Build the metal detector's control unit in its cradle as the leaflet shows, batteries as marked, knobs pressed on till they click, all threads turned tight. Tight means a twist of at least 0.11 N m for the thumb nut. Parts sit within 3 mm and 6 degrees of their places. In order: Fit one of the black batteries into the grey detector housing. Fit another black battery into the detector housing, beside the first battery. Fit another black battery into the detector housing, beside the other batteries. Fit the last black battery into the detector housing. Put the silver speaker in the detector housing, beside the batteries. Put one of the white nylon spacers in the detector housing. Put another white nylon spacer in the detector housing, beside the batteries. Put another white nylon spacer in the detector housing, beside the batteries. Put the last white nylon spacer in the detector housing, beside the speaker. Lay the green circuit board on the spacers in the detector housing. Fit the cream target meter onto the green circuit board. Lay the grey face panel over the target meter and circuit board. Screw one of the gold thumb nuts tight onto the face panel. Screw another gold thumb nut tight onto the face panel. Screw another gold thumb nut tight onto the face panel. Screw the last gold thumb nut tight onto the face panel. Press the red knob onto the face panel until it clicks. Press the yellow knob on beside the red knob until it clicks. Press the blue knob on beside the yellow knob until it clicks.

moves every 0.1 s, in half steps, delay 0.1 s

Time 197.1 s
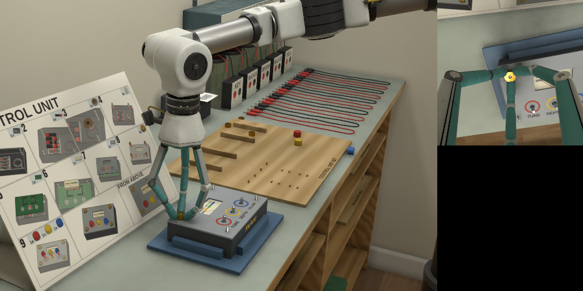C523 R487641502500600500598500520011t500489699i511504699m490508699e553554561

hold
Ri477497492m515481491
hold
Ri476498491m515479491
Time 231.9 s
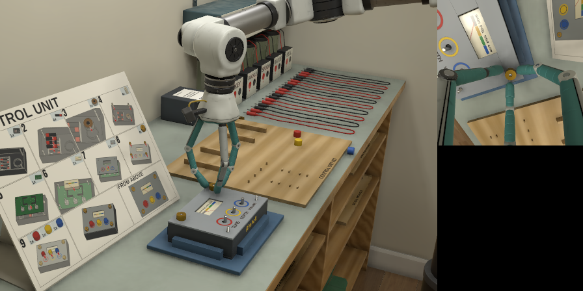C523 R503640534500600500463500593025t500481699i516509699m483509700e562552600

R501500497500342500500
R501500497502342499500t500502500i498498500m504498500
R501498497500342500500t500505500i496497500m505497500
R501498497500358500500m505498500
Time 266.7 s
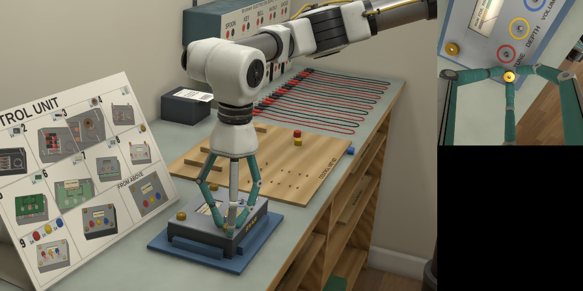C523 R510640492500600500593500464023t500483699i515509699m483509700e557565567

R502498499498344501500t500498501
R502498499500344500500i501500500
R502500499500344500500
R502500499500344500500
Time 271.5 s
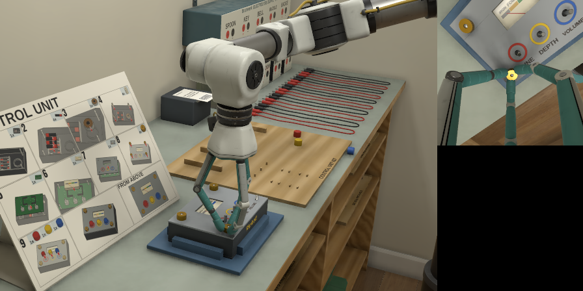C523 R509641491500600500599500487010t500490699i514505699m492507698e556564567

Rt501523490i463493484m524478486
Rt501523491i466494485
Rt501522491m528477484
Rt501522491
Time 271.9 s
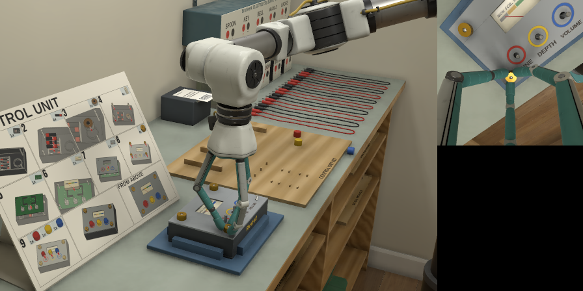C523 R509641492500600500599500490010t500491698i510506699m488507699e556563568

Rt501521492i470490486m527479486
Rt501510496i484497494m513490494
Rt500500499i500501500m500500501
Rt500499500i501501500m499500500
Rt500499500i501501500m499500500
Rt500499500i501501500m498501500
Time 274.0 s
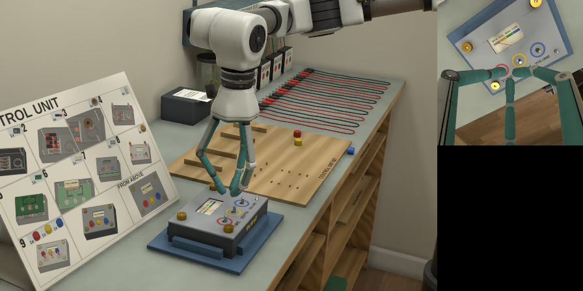C523 R511628509500600500599500511014t500485698i511506698m489506698e557557585

R515450665502444499500
R514452663502442499500
R514454663502442499500
R514454663501442497500
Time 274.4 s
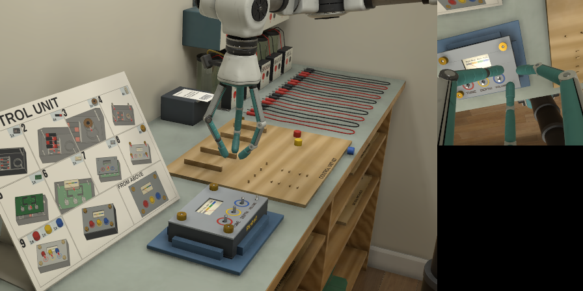C523 R513620536499600500591501541023t500482699i515509699m485509699e566551608

R513456664501442497500
R513456664502442499500
R513458664500442500500
R514460663500442500500
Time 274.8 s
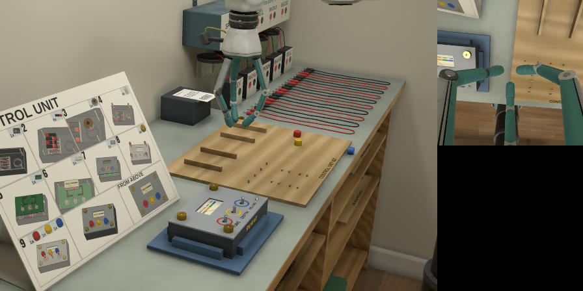C523 R515613563500600500573500568023t500482699i515509699m485509699e578546625

R514462663500442500500
R513462664502442499500
R513464665502442499500
R513464665502442499500
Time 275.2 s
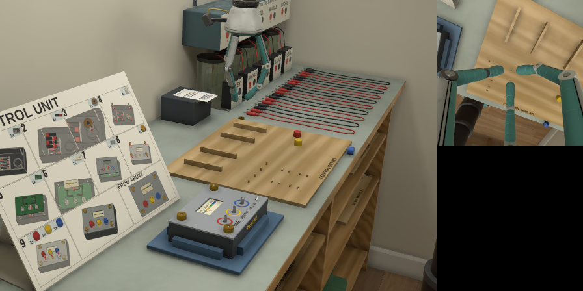C523 R517606593500600499544501590023t500482699i515509699m485509699e594540640

R513466665500440500500
R513466665501440502500
R513468665501440502500
R514468667503440501500
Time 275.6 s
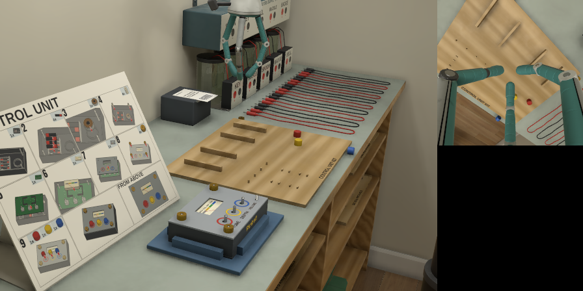C523 R518602617500600499517501598023t500482699i515509699m485509699e603538645

R514470667503440501500
R514472667502440499500
R514476667502442499500
R513476665503440501500
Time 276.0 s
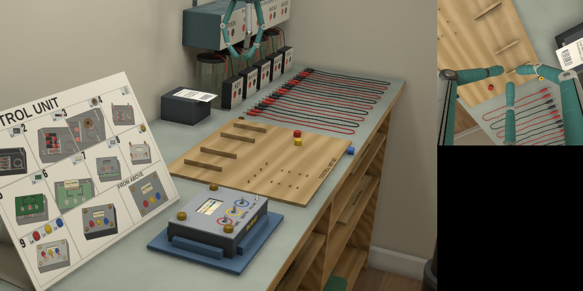C523 R521597648500600499480501598023t500482699i515509699m485509699e610534648

R514484663503442501500
R514496658503442501500
R513538628503454501500
R509590580503470501500
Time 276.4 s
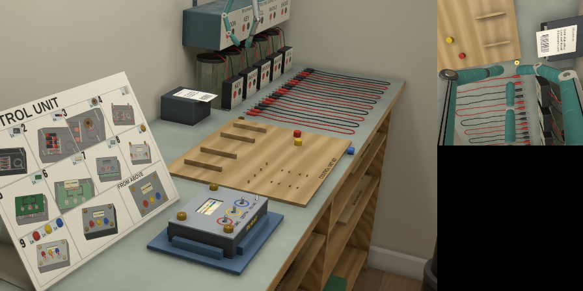C523 R522595671500600499454501589023t500482699i515509699m485509699e608532648

R507636537502484499500
R503658510
R502666499
R502666495
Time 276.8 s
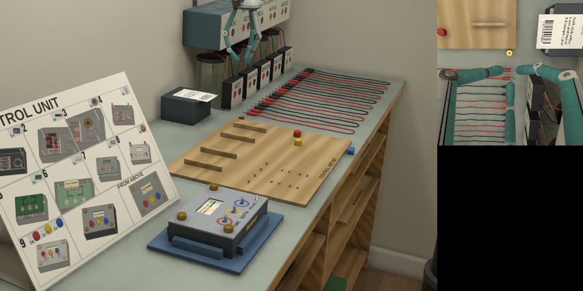C523 R523613682501600499442501582023t500482699i515509699m485509699e605539646

R502648495
R502620495
R503578496
R503540496
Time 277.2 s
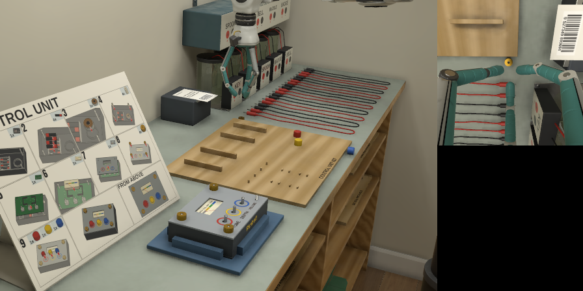C523 R523638682501600499442501582023t500482699i515509699m485509699e603550643

R503514496501500502500
hold
hold
hold
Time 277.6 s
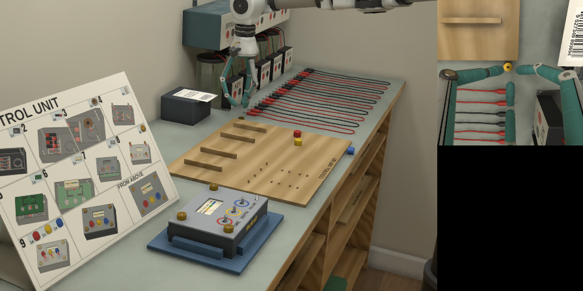C523 R523643682500600499442501582023t500482699i515509699m485509699e602553642

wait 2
R504494494
hold
R504494494
hold
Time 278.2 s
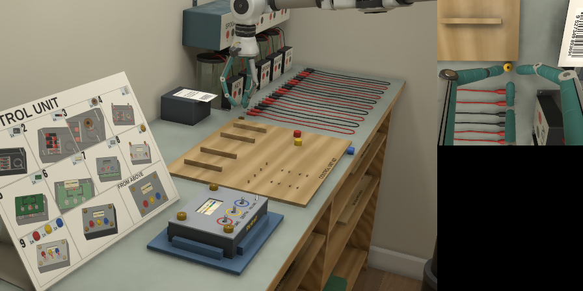C523 R523643682500600499442500582023t500482699i515509699m485509699e602553642

R502496495
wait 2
R505516497
R508534498
R508550498
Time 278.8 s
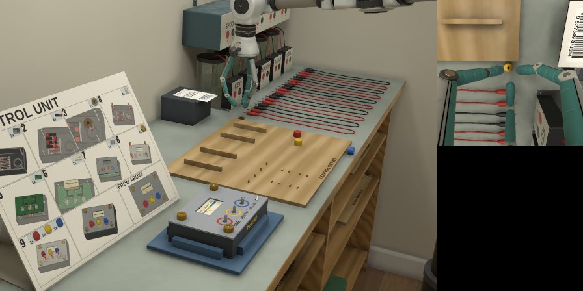C523 R523644682500600500442500582023t500482699i515509699m485509699e603553642

R508552498t500502500i499499500m501499500
R504542496t500503499i497498499m503498499
R503530492t500507498i491495497m509495497
R501514493t500501500i500500501m500499500
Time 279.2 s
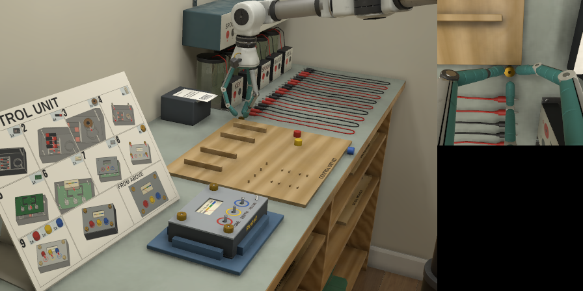C523 R524652682500600499442501582020t500484699i514508699m486508699e601557641

R502504495t500503500i497499500m503498500
Rt500505499i495497499m506497499
Rt500507498i492494497m510495497
Rt500508498i491493497m511494496
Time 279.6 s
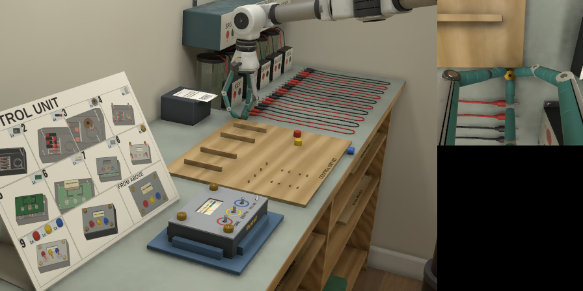C523 R524654682500600499442500582013t500487698i511507698m489507698e601558640

Rt500509497i490492496m512493495
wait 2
R503500496
R504498498
hold
R504498498t500507498i493494497m508495497
Rt500502499i497498499m503498499
R504500498t500499500i500501500m499500500
Rt500501500
Rt500501500i499500500
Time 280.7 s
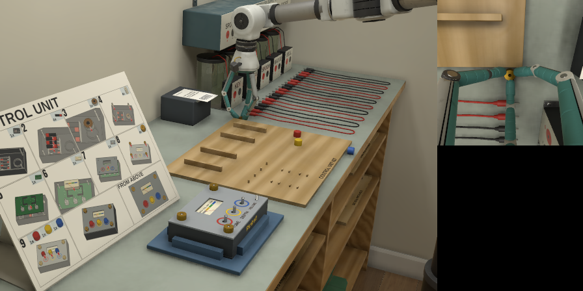C523 R524654682500600499442500582014t500486698i511507698m489507698e601558640

R503498496m501500500
Rt500499501i501499501m499500501
Rt500504499i496496499m504497499
Rt500506498i492494497m508495497
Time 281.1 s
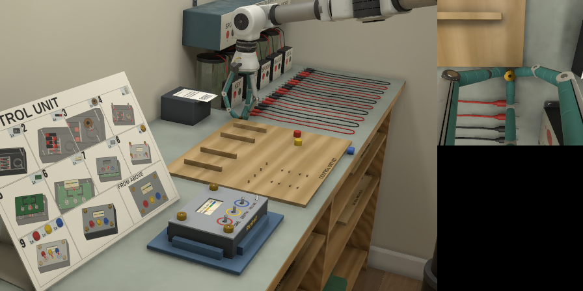C523 R524655682500600499442500582016t500485699i511508699m488508699e600558640

Rt500503499i496497499m504498499
Rt500504499i496497499m504497499
Rt500505498i495496498m505496498
Rt500506498i494496497m506496497
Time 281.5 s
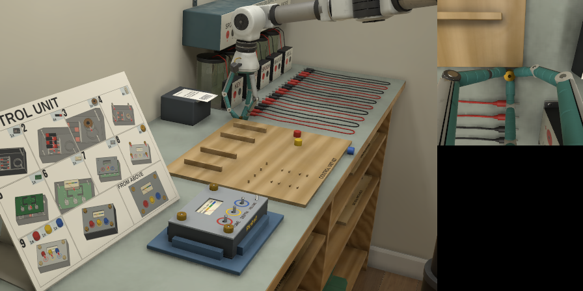C523 R524655682500600499442500582013t500486699i510507699m489507699e600558640

hold
Rm506496498
hold
hold
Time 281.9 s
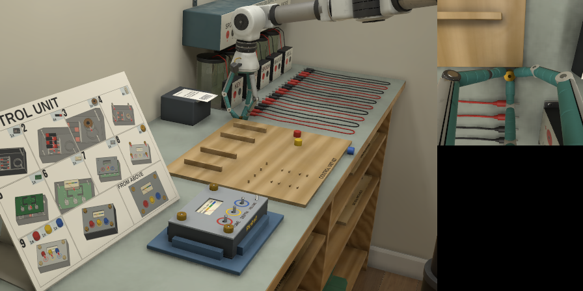C523 R524655682500600499442500582013t500487698i510507698m489507698e600558640

R503468496
R503438496
R503392496
R503358496
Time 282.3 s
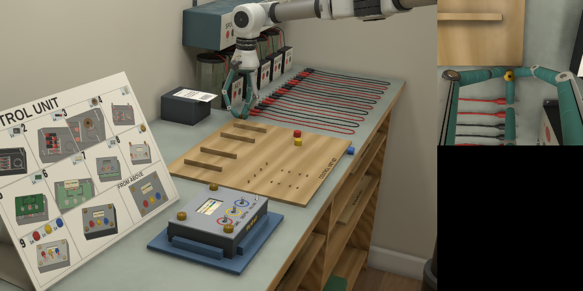C523 R524651682500600500442500582013t500487698i510507698m489507698e602557641

R503336496
R502326495
R502324495
R502324495
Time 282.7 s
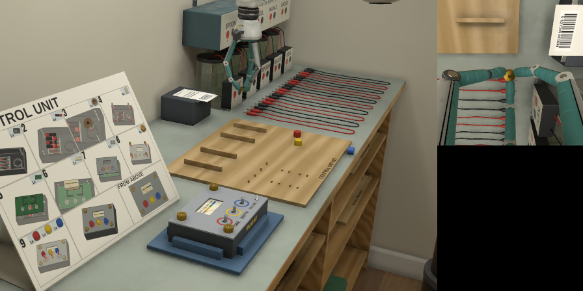C523 R524628682500600500442500582013t500487698i510507698m489507698e607546646

R502332481500496500500
R502348459500488500500
R502398414500474500500
R502452374499462498500i495495498
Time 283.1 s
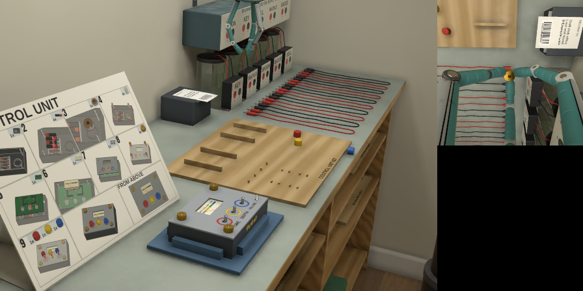C523 R524601680499600500441500580013t500487698i510507698m489507698e609534648

R502498343501452497500
R501518332499448498500
R500526326500446500500t500507498i493495498m507495498
R502530325497446499500t500508497i492494497m509494497
